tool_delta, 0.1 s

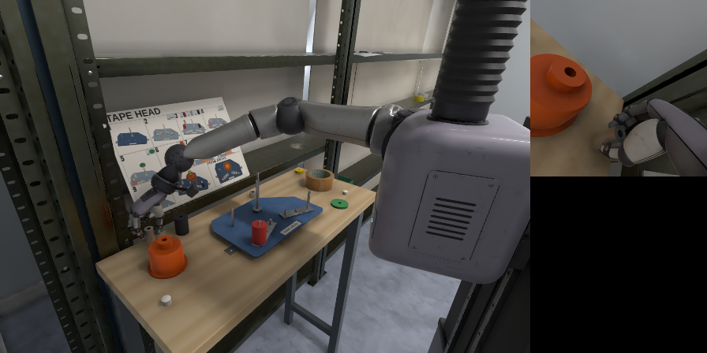R -278 431 595, 0 100 0, -83 -1 -56, 19, tips 13 23 104, 20 54 105, 5 56 105, -8 34 55. Base. Camera 1370, 1 41 91, 100 -2 0

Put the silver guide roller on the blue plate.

R500500500500500500494t500501500i501498500m500496500r500500500
